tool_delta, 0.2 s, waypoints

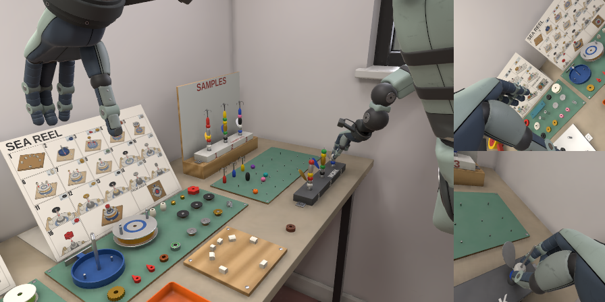R 355 444 1090, -42 91 5, 10 -1 100, 5, tips 13 27 105, 13 51 106, 5 37 57, -8 35 51. L -152 95 349, 0 100 -1, 81 -1 -59, 81, tips 13 10 103, 18 -89 104, 3 -89 105, -11 -90 102. Base. Camera 1294, -1 36 93, 100 3 0

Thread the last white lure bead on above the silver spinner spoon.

R500500500500500500501t500499500i500501500m500500500r500500500 L500500500 B500500500
